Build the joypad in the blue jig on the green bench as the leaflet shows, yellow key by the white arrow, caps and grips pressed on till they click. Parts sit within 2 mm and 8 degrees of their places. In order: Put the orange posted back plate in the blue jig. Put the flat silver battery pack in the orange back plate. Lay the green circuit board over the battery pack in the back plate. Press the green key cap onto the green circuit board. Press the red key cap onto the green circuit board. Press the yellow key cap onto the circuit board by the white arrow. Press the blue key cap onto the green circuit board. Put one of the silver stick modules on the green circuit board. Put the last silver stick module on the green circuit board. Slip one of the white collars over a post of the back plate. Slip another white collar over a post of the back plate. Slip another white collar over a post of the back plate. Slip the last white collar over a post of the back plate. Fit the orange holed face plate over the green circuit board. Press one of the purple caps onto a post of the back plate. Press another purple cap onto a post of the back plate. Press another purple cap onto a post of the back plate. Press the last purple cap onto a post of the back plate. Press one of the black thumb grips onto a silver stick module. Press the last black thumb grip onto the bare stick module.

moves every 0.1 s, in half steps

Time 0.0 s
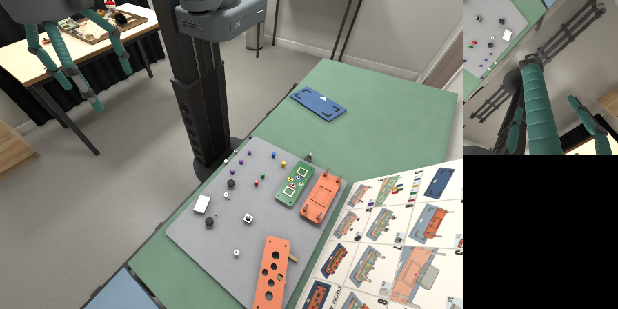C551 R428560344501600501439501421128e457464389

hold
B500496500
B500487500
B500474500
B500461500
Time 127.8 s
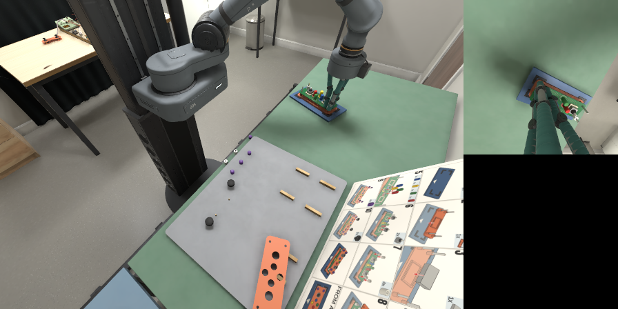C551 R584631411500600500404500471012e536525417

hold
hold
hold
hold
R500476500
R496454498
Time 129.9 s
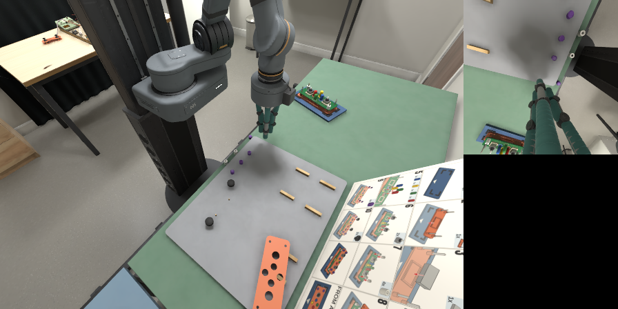C551 R517626373501600501407502463021e497503399

R403510447e459508470
R406510446
R410508447498498504500
R422510455
R437514464
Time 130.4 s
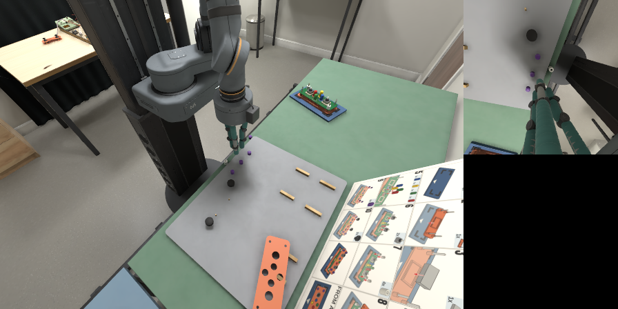C551 R494628359502600501408502462021e487504389

R454516475
R467516480
R482520487
R492520494
R496512498
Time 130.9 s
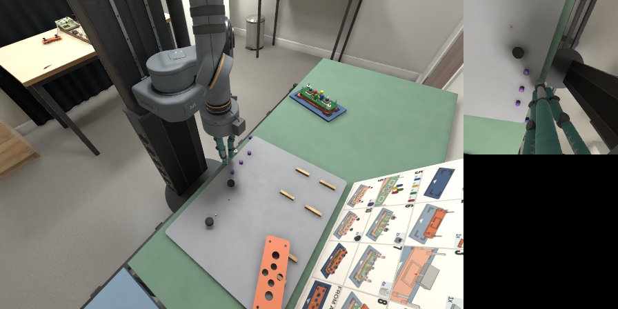C551 R486633355501600501408501462021e484507381

R498504499
hold
hold
hold
R500510500
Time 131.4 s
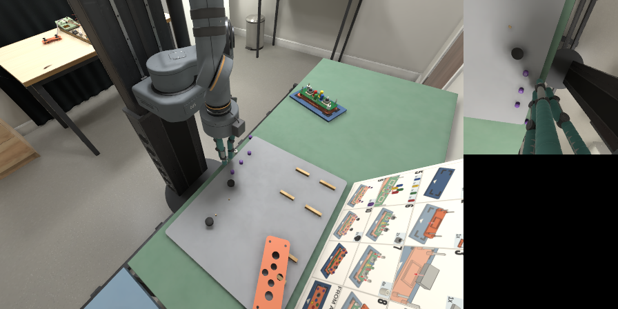C551 R486634355500600500408501462021e484507381

R499520502
R499520502
R499514502
R500508500
hold
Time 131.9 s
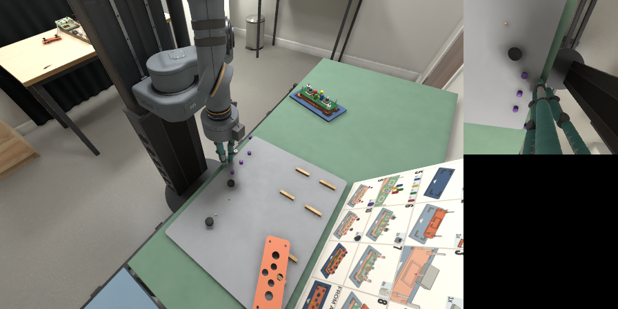C551 R486638355500600501408501462021e484509377

hold
R500500500500500500486
hold
hold
hold
hold
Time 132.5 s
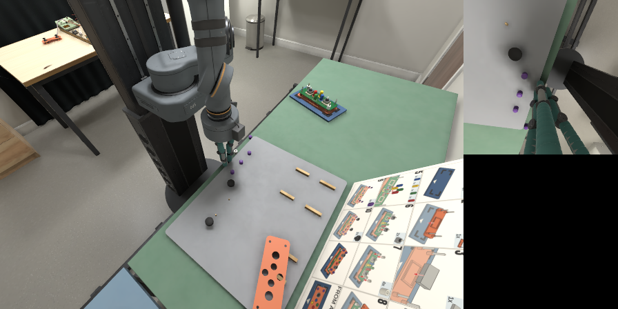C551 R486638355500600501408501462012e484509377

hold
hold
hold
R500476500
R503452503
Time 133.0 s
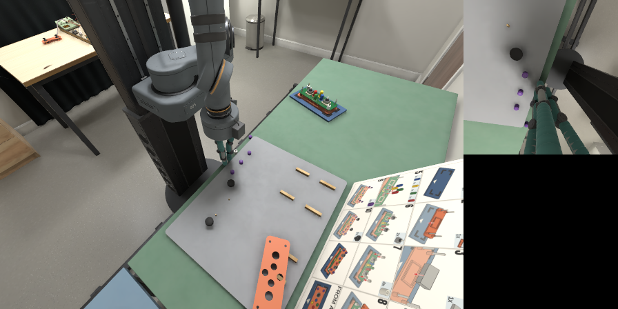C551 R486634355500600500408501462011e484508379

R520444523
R541452545e511474580
R563466564e513488585
R574480578e514494579
R579488583e517494569
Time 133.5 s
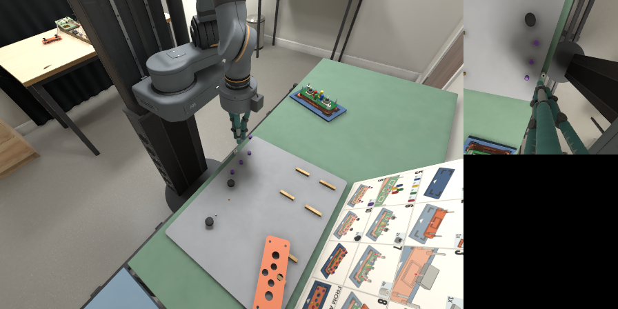C551 R500625370499600500408499462011e487503399

R578490580e515496562
R579492583
R579492583
R579492583
R579492583502498496500
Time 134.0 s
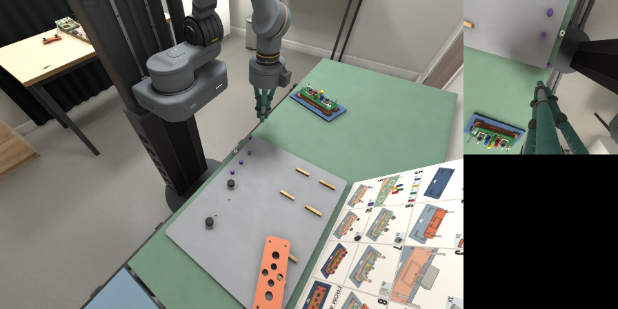C551 R520622392499600500408499462011e493502414

R579490583
R579490583
R581492583
R579492583
R579492583
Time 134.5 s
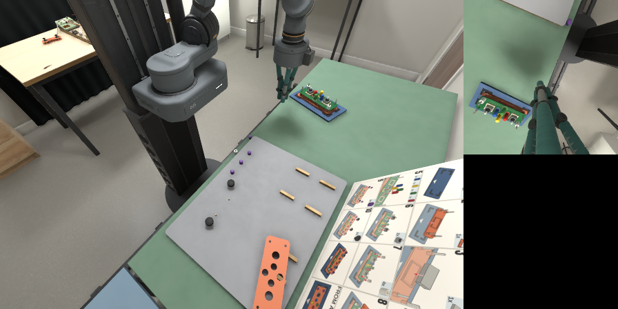C551 R541620414499600499408499461011e500504425

R579492583
R576492579
R573492576
R563496564
R553500553
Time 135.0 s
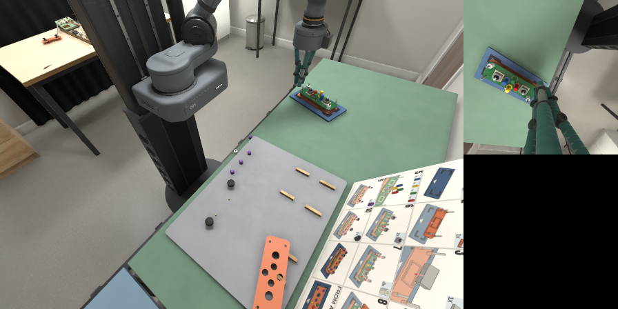C551 R559618433499600499408499461011e510509434

R542506539
R529512527
R517518516503500499500
R508520506
R504514502
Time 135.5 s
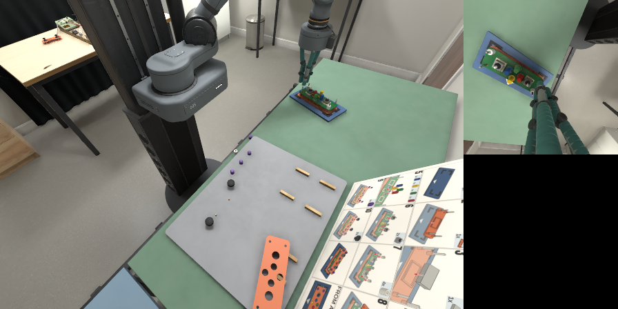C551 R564622439499600500408500461011e517514437

hold
hold
hold
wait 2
R500504500
R500506500
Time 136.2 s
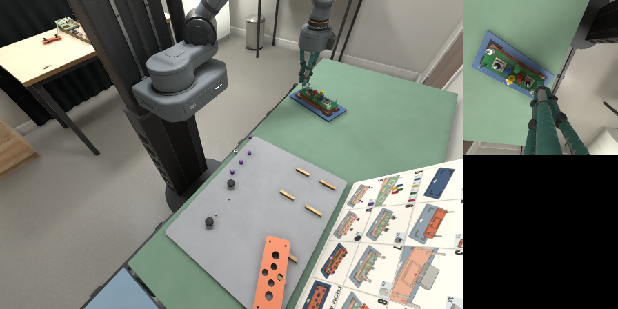C551 R565622439500600500408500461011e517514437

R500508500
R500508500
R500510500
R500510500
R500510500
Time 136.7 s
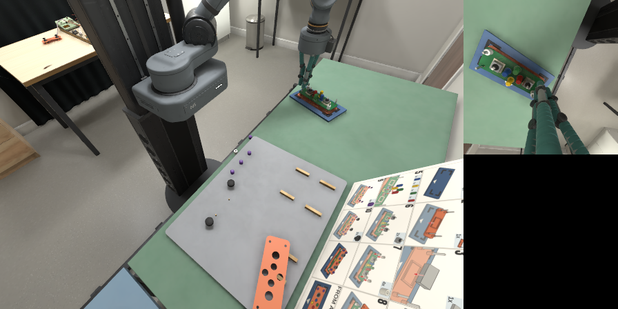C551 R565625439500600500408500461011e518515437

R500510500
R500510500
R500508500
R500508500
R500510500
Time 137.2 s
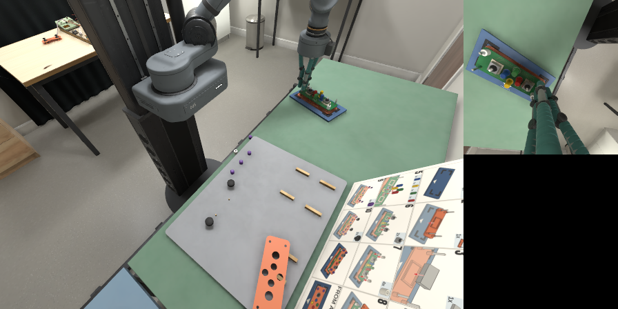C551 R565627439500600500408500461011e519516437

R500510500
R500510500
R500510500
hold
R500502500
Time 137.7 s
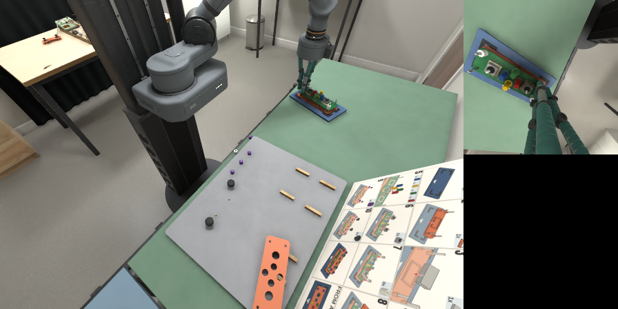C551 R565629439500600500408500461011e520517437

hold
hold
R500502500500500500510
R500500500500500500508
R500500500
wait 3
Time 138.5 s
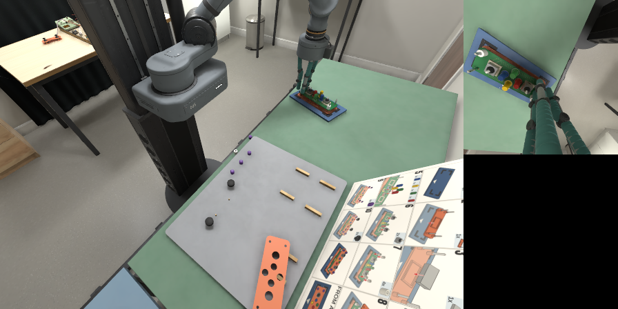C551 R565630439500600500408500461020e520517437

R500476500
R495456496
R475454473500498500500
R451468449500496500500e453468478
R435486430500496500500e450470470
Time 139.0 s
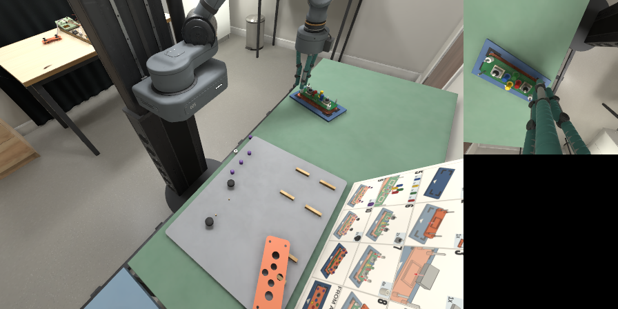C551 R560621433501600500408501460020e513511434

R425500424499496502500e456474466
R422508420499496502500e459476464
R422510420499494502500e464482464
R424510421499494502500
R424510421499496502500
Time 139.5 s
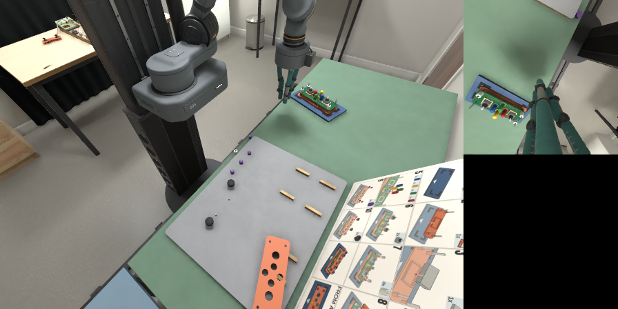C551 R539622412501600501410502456020e501505425

R422512420498496504500
R422512420498494504500
R422510420
R423510418
R423510418e471504458
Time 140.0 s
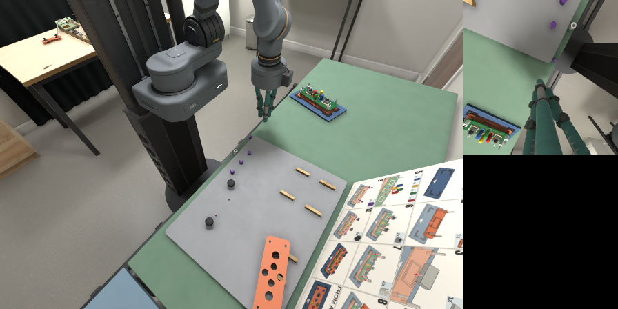C551 R519625391501600501412501453020e495502412

R422510420
R421510422
R429512425
R441512437
R453512450
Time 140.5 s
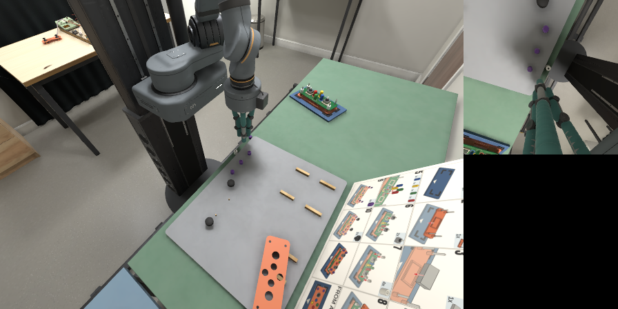C551 R502628373501600502412502453020e488504399

R465514462
R473518472
R485520484
R493520492497500501500
R499514497
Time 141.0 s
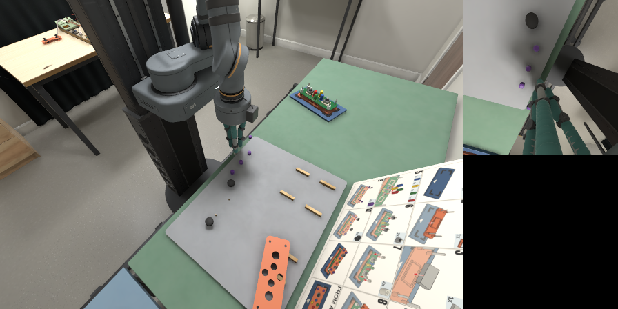C551 R495633366500600501412501453020e487507391

hold
R500500500
hold
hold
R500510500
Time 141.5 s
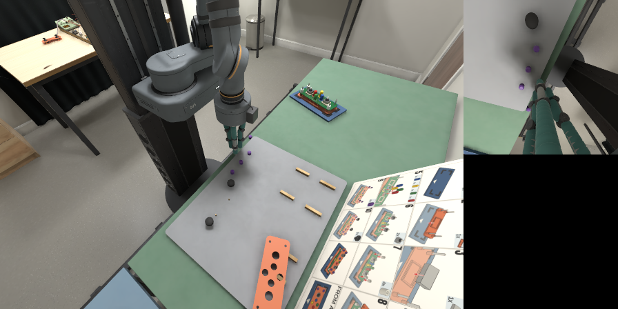C551 R494634366500600500412500453020e487507391

R500520500
R500520500
R500514500
hold
R499502502
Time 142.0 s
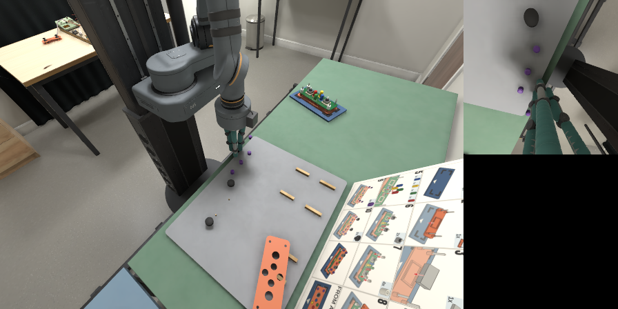C551 R494638366500600501412500453020e488509388

hold
R500500500499500502487
hold
hold
hold
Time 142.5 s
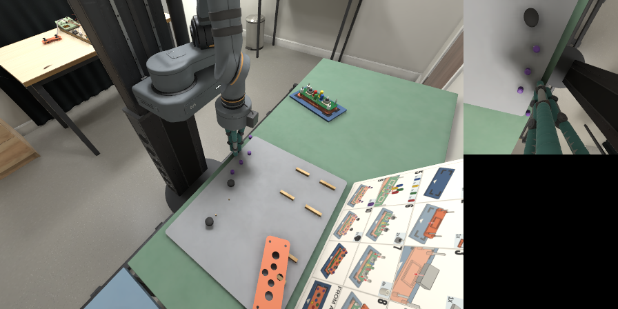C551 R494638366499600500412499453012e488509388

hold
hold
hold
hold
R500478500
R504454502
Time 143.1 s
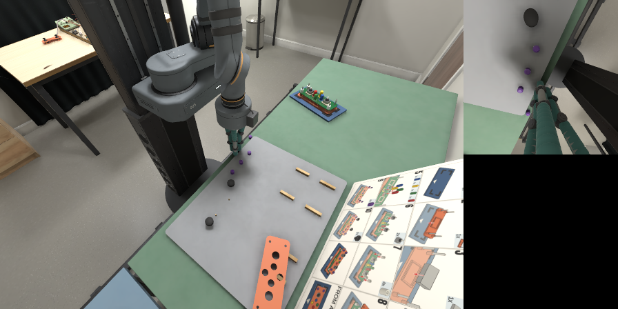C551 R494636366499600500412499453011e488508389

R525446514502506501500
R549452527502514501500
R575466537500522500500
R591480546501528498500
R597488552502528496500
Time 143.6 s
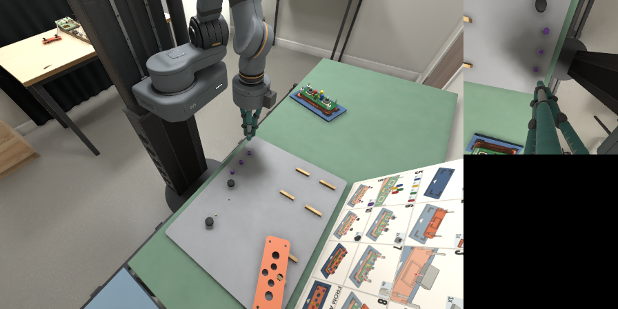C551 R509625373498600500406498467011e492503402

R600490551502528496500e531510534
R599492552501530498500
R599492552501530498500
R599490552502530496500
R598490550502528496500
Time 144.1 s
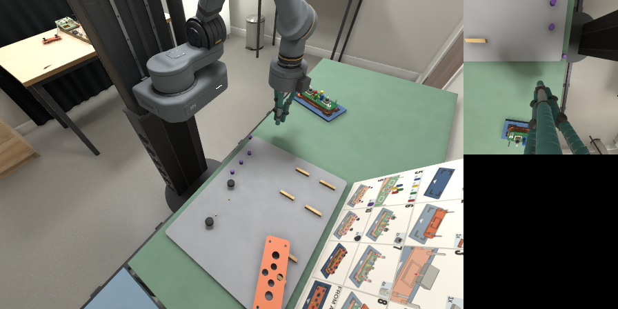C551 R535622386498600500400498493011e503506411

R597492551501528498500
R599492552499528497500
R598492550500518496500
R598492550502508496500
R598492550
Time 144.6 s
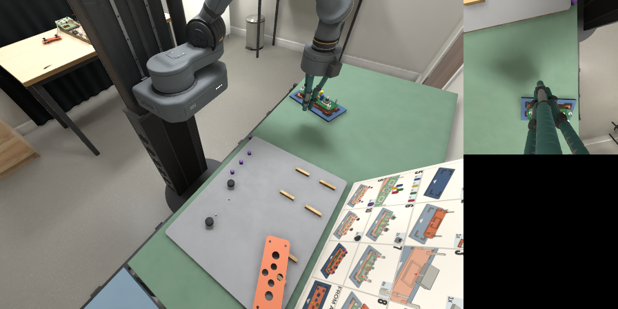C551 R560620400499600499401499512011e516512416

R598492550
R594492550
R587492545
R575496537
R563502531
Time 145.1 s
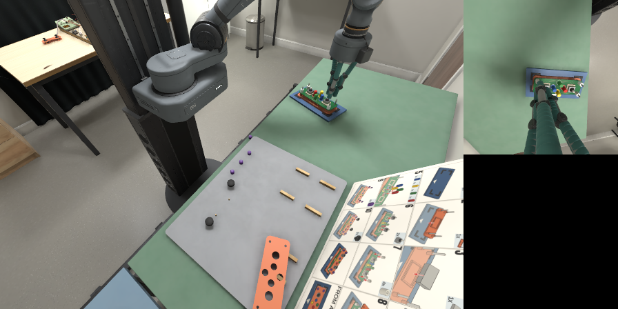C551 R584618412499600499401499512011e531521420

R548508524e531532510
R534512518e524530509
R520516509
R509520504
R504514502
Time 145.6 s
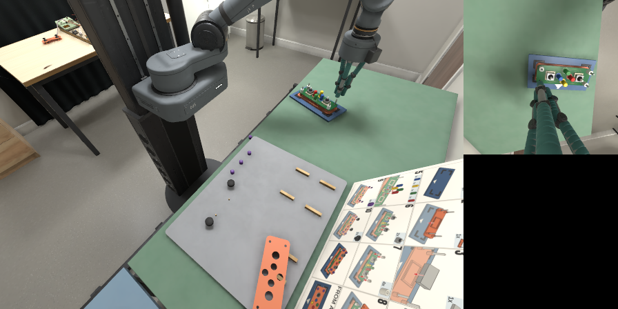C551 R592621416499600500401499512011e537528421

hold
hold
hold
hold
hold
R501504498
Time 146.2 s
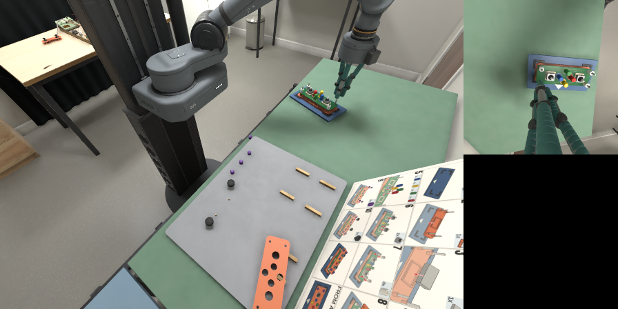C551 R592622416500600500401500512011e537528421

R501506498
R500508500
R499508502
R499508502
R500508500
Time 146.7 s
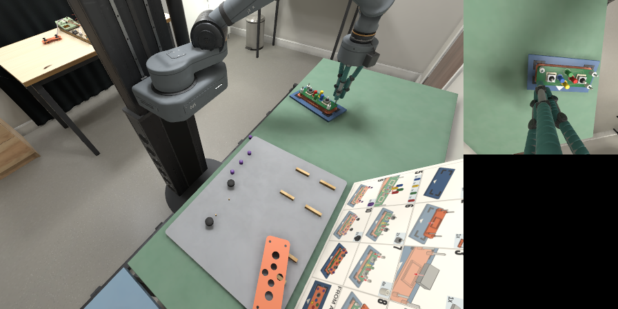C551 R592624416500600500401500512011e538529421

R500510500
R500510500
R500510500
R500510500
R500510500
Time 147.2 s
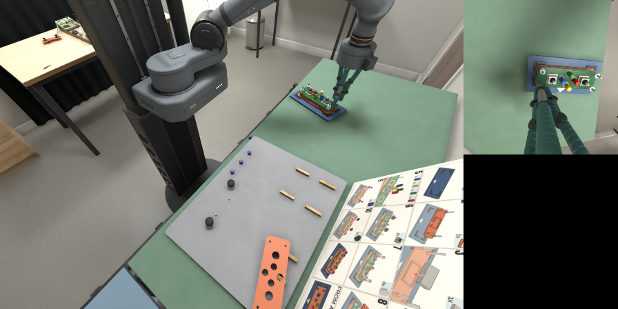C551 R592627416500600500401500512011e538530421

R500510500
R500510500
R500510500
R500510500
R500506500
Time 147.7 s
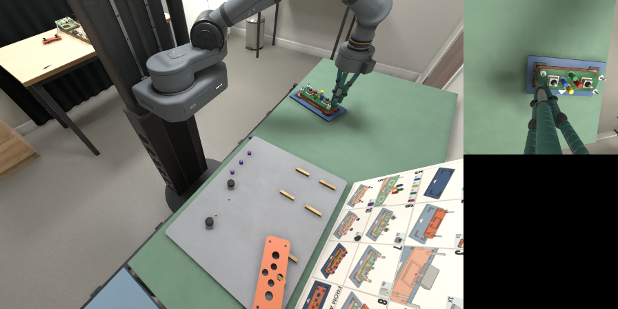C551 R592629416500600500401500512011e539531421

hold
hold
R500500500500500500510
R500500500500500500508
hold
hold
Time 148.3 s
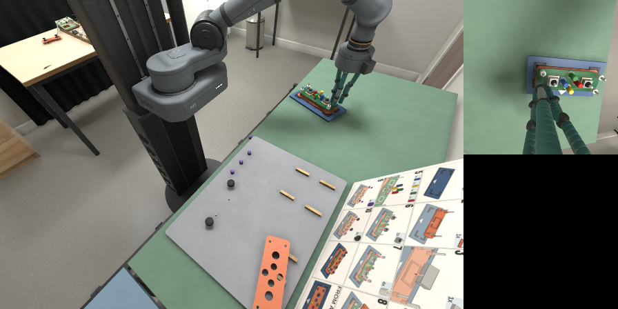C551 R592630416500600500401500512020e539531421

hold
hold
R500476500
R496454494
R480452467500502500500
R463466437503504499540
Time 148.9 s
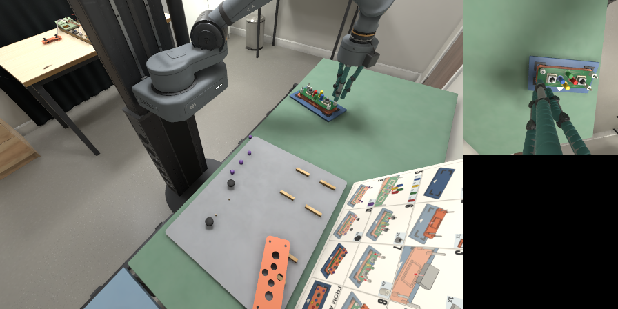C551 R590622413500600500401500513020e536527420

R453482415505504498540
R447496405504506500540
R444502402503506499540
R446504402503506499540
R444504402503506499540
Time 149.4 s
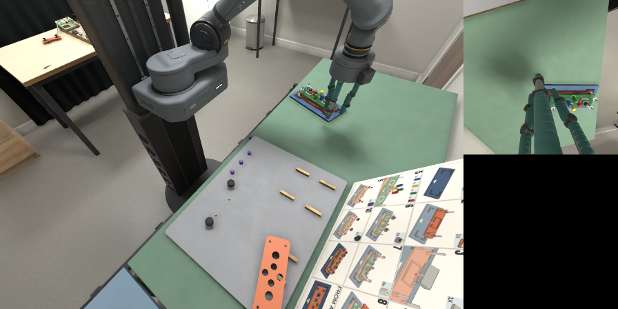C551 R577620389503600503402502518051e527519406

R444504402503506499540e472494445
R446502402503506499540
R445504404503506499500
R445504404503506499500
R443504403503506499500
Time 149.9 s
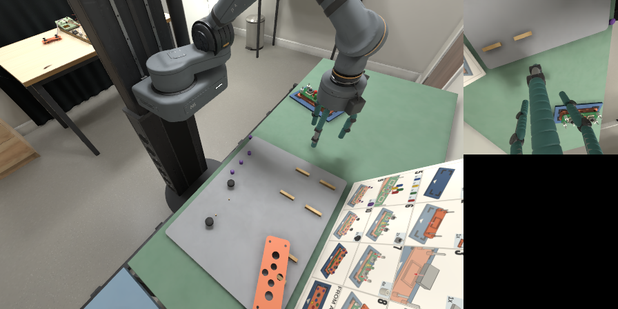C551 R562621363505600507403503523096e520517390

R444504402503506499500
R444504402503506499500
R446504402503506499500
R445504404503506499500
R445504404e479522431
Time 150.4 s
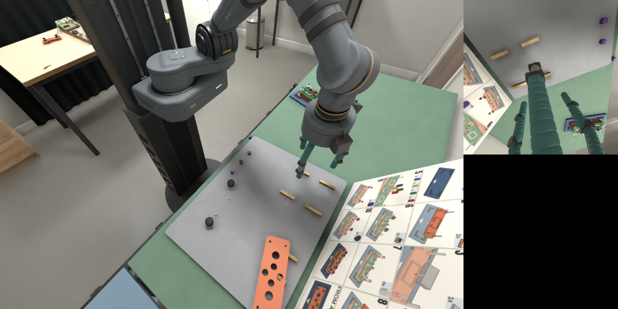C551 R547622336507599509404504528100e514519371

R444504402502502501500
R443504403
R444504402
R444504402
R445504404
